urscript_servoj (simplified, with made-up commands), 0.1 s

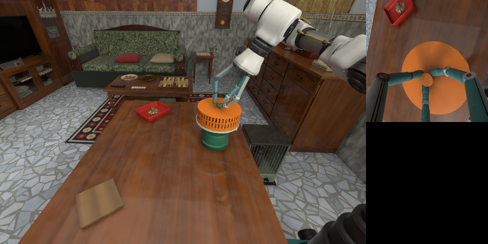R joints 137 80 -109 133 -94 90 67, 445 -304 186, 42 -10 -90, -87 24 -43, 16, tips 0 -14 199, 14 4 197, -14 4 198. Torso joints 258. Base. Camera 549 248 470, 4 -83 -56, -100 -5 0
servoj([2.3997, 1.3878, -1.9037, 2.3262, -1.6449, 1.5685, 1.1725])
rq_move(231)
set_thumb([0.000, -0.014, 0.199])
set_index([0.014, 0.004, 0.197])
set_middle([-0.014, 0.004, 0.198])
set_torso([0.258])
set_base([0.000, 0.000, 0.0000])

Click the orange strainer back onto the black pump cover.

servoj([2.4037, 1.3881, -1.8959, 2.3244, -1.6376, 1.5744, 1.1701])
rq_move(253)
set_thumb([0.000, 0.005, 0.191])
set_index([-0.012, -0.008, 0.187])
set_middle([0.013, -0.008, 0.187])
